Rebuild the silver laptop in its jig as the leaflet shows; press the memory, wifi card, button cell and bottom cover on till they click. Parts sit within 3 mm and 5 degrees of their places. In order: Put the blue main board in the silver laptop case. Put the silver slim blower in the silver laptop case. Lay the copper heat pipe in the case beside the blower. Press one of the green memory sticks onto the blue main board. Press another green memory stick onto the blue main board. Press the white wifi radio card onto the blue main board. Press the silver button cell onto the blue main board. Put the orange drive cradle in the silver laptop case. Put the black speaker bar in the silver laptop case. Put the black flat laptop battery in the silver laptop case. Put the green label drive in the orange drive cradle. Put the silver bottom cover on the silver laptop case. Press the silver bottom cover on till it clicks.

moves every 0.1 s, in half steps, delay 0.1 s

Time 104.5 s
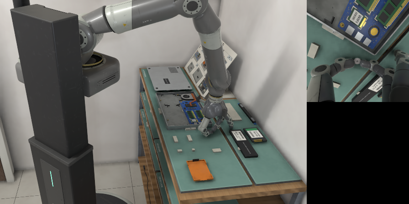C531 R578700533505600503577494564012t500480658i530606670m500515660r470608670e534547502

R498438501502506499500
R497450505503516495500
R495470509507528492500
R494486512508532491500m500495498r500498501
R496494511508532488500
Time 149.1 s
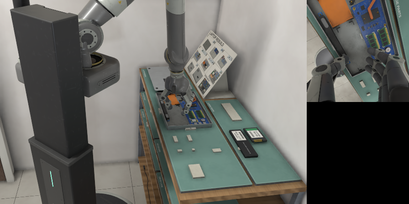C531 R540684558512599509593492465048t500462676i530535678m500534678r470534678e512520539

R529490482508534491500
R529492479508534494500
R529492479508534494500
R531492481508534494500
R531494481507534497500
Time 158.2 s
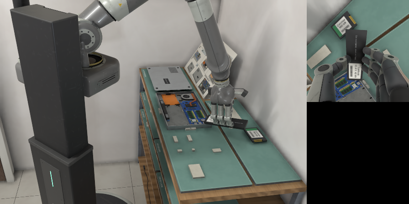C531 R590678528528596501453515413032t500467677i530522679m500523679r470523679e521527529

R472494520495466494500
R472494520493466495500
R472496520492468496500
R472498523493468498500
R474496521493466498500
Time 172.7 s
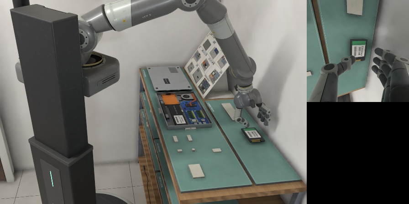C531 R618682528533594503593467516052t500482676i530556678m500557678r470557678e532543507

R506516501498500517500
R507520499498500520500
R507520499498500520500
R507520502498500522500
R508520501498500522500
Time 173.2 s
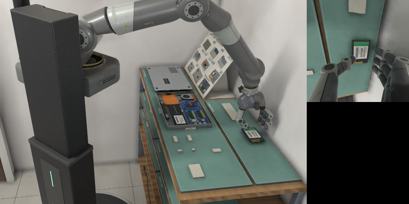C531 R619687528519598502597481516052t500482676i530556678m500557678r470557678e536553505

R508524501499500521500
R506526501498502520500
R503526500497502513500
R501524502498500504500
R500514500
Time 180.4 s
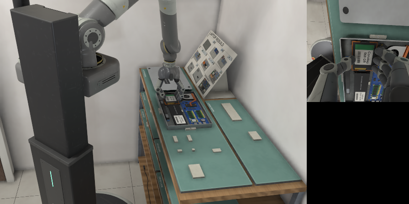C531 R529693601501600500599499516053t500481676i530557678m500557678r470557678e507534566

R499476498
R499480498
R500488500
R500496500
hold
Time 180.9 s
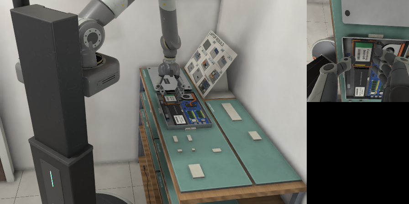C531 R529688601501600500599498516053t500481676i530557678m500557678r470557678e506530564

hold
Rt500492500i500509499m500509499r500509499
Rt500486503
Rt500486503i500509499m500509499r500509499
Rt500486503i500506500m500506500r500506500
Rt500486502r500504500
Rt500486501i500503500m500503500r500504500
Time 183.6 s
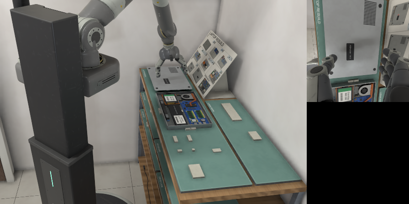C531 R535682654514596523597482515134t500424679i530580678m500581678r470581678e498541580

R509508559493498508500t500496499i500502500m500502500r500502500
R504502530t500496499i500502500m500503500r500502500
Rt500496499i500502500r500503500
R502498499t500496500i500503500m500503500
Rt500496500m500503500r500503500
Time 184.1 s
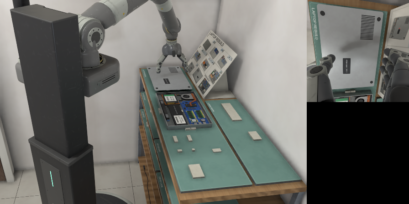C531 R538684667508598518598489516143t500419678i530584678m500585678r470584678e500554585

Rt500496499i500503499m500503499r500503499
Rt500494498i500503499m500504499r500503499
Rt500494498m500504499r500503499
Rt500494499i500502500
Rt500495498i500502500m500503499r500502500
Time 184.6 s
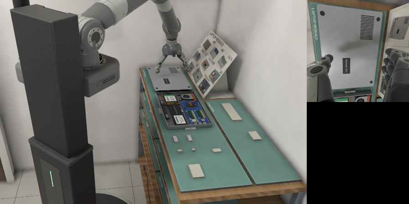C531 R538683667509598519598488516152t500412676i530588677m500590677r470589677e500553585

Rt500495498m500503499r500502500
Rt500494498i500502500r500502500
Ri500503499r500503499
Rt500495498m500502499r500503499
Rt500494497i500503499r500503499
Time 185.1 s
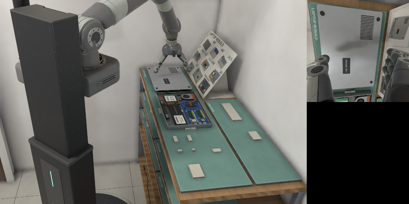C531 R538684667509598519598488516152t500403674i530592676m500594676r470593676e500553585

Rt500494497m500502500
Rt500495497r500503499
Rt500497498i500502500m500501500
Rm500503499r500503499
Ri500502499
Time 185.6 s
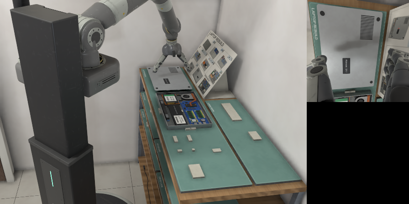C531 R538684667509598519598488516152t500397670i530596675m500597675r470597675e500553585

Ri500503499m500503499r500502500
Ri500504499m500502499r500502499
Ri500502499r500502499
Ri500502499r500502499
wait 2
R501506502495500504500
R504516505489500509500
R507526505485500510500
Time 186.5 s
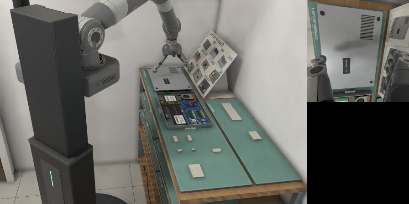C531 R538684667508598518598489516152t500396670i530600674m500600673r470601673e500555585

R507528505483500511500
R507528505483500511500
R507530505483500511500
R501532504488500510500
R496530501494500505500
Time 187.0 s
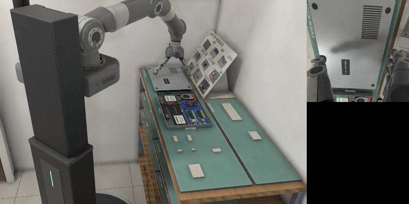C531 R539691668497600502599503517152t500396670i530600673m500600673r470601673e500576590

R487520497
R478508495
R475502497500500497500
R475502497501500494500
R482502497
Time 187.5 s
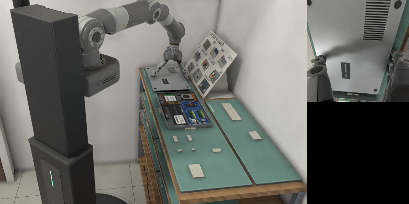C531 R535696668495600499599505516152t500396670i530601673m500601673r470601673e498580592

R489502496502500496500
R495504497502500496500
R494504499500500497500
R494504499499500496500t500501501
R494506499501500494500r500499501
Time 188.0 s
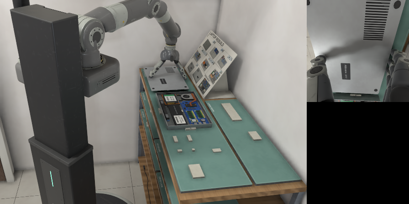C531 R533696667499600500599501516152t500396670i530601673m500601673r470601673e497574592

R490508498501500494500t500502502m500499501r500498501
R486508498501500494500
R483508498501500494500t500503502m500498502
R482508497t500500499m500497502
R481508495t500496498
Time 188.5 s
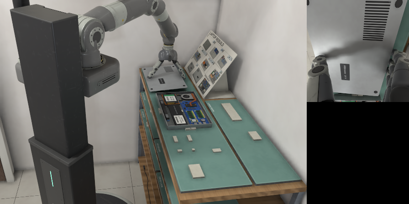C531 R530696667502600501599498516152t500396670i530601673m500601673r470601673e496571592

R482508497499500498500t500495496i500499501m500500499
R486504498498500501500t500498498m500503498r500498501
R493500501500500503500t500501500
R497498500500500503500t500507504m500501499r500501500
R499496498498500504500t500508506m500498501
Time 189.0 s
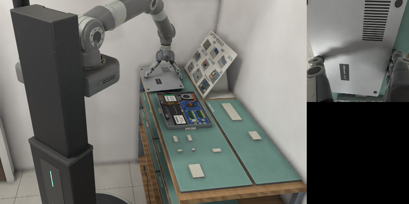C531 R527697667500600500599500516152t500393667i530600674m500603672r470600674e495570593

R499496498499500506500
R497498497499500506500t500507505i500501500
R490498498499500506500t500504502i500501499
R479498496t500496497i500502498
R480500498t500492495i500502498m500499501r500502499
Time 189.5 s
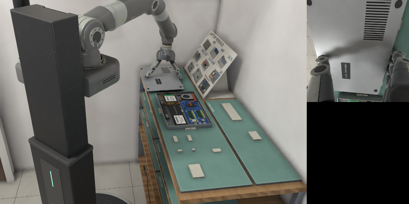C531 R525696666495600499599505516152t500401674i530602673m500602673r470602673e496570592

R489500499t500493495i500499500m500498501r500503498
R500492500t500497498m500497501
R506482501500500503500t500501500m500498501r500500499
R506468501500500500500i500499501m500499500r500497501
R503458500m500501500
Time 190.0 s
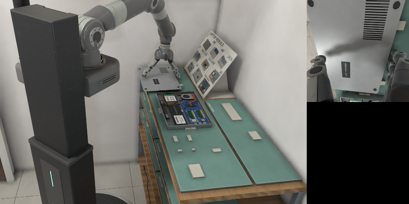C531 R523694666495600499599505516152t500395669i530601673m500599674r470604672e496568592

R498454501500500497500
R499458498r500499501
R499472498499500498500
R500488500
hold
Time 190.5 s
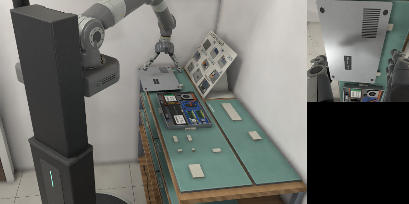C531 R523684666497600500599503516152t500397670i530601673m500601674r470601673e494559590

hold
Rt500499500i500499501m500499500
Rt500511506i500496501r500496501
Rt500497498i500491504m500492504r500491504
Rt500508504i500491504m500491504r500491504
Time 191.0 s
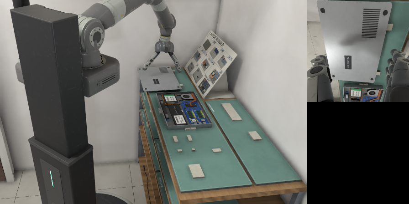C531 R523683666497600499599503516152t500397670i530600674m500599674r470600674e494559591

Rt500514507i500491504m500491504r500491504
Rt500513507i500490504m500491504r500491504
Rt500514507i500490504m500490504r500490504
Rt500514506i500490503m500490503r500490503
Rt500514505i500490503m500490503r500490503
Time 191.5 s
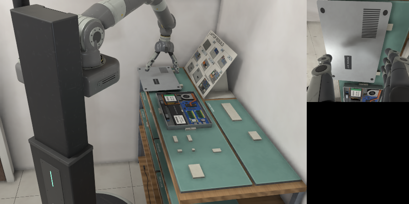C531 R523683666497600499599503516152t500411678i530585680m500587680r470586680e494559591

Rt500514505i500490503m500490503r500490503
Rt500515504i500490502m500490502r500490502
Rt500515504i500490502m500490502r500490502
Rt500514503i500490502m500490502r500490502
R500500500500498500500t500492497i500513495m500513495r500512495
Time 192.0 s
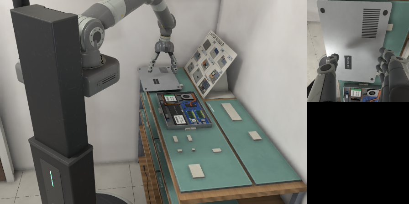C531 R523683666497600499599503516117t500431685i530570684m500571684r470571683e494559591

R496498498500490497500t500485490i500508494m500507494r500507494e503494497
R490494498501480494500t500484490i500507494r500506494
R485492497499470493500i500497497m500497497r500496497
R481494495498466491500t500503496i500492499m500492499r500491499
R482494497497466490500t500514498i500490499m500490499r500489499
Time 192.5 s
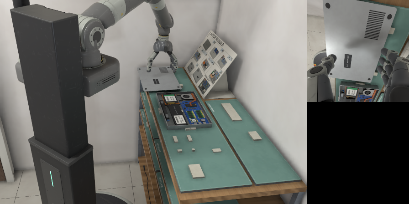C531 R521683665500600499595500530130t500422677i530574679m500575679r470574678e493556590

R482492497498466491500i500489500m500489500r500488500
R482492497498464491500t500509500i500489500m500489500r500488500
R481492495497466490500t500505500i500488500m500488500r500487500
R481492495497466490500t500505500i500488500m500489500r500488500
R482492497498466491500t500507500i500488500m500488500r500488500
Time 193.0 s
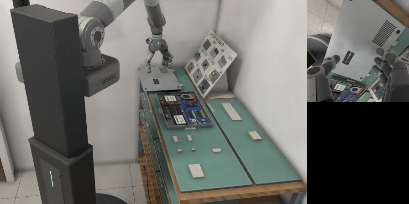C531 R517681664510600499580493560101t500435676i530558678m500559678r470557678e488550591

R482494494495466491500t500509500i500488500m500488500r500488500
R482494497495466491500t500510500i500488500m500488500r500488500
R480494498495466491500t500510500i500488500m500488500r500488500
R482494497494466489500t500510500i500488500m500488500r500488500
R481494495494466489500t500512500i500488500m500488500r500488500
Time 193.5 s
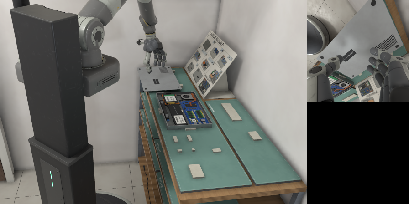C531 R512679663519598500555489583073t500445676i530541678m500542678r470539678e483545591

R481496495492466491500t500512500i500488500m500487500r500488500
R483496495491466489500t500512500i500488500m500487500r500488500
R483496495491468489500t500512500i500488500m500487500r500488500e475490504
R482496497491468489500t500512500i500488500m500488500r500494500e478492505
R479498496490466488500t500512500i500494500m500494500r500495500e474492506
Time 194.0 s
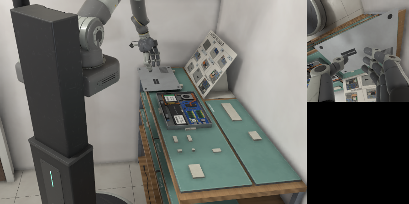C531 R507678662528596501524492597039t500461676i530523678m500523678r470521678e476541592

R482498497490466488500t500512500i500495500m500495500r500496500
R481498495490468488500t500512500
R482498497490470488500t500506500i500499500r500499500
R482498497489470486500t500508497i500495498m500495498r500495498
R482500497489468486500t500503500i500500499m500500499r500499500
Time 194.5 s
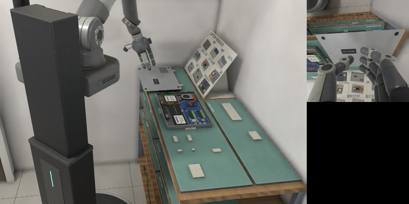C531 R502677661538592503492500600015t500477676i530515678m500515679r470515678e469539594

R482502494486468486500t500506498i500497499m500498499r500497499
R482502494486470486500t500513495i500494498m500494498r500494498
R482502497486472486500t500521491i500489496m500489496r500489496
R482504497485472484500t500498501i500502501m500502501r500502501
R481504495483472483500t500493504i500507502m500506502r500507502
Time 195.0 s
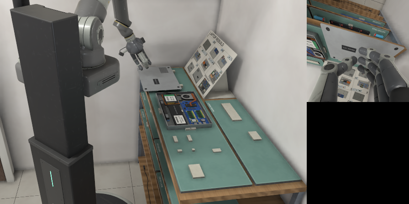C531 R498677660549587504464515592000t500489672i530508676m500509676r470508676e459539596

R482506497483472483500
R482506497483472483500
R483508495482474481500
R482508494482476481500
R482510497482476481500
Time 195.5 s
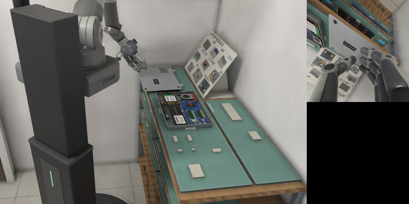C531 R493679659561579506446537576008t500483675i530515678m500514678r470515678e448543599

R482510497482476481500
R483510495482476478500
R483510495482476478500
R483514495481476479500
R485514497481478479500
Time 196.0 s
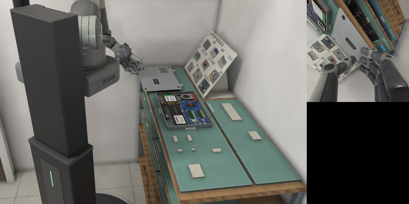C531 R488681658573567509440559554009t500483675i530515678m500515678r470515678e435549602

R485516497480480478500
R486518496478482476500
R487520497477482478500e462554507
R490522498477482478500e465554505
R493524498478484476500e464560503
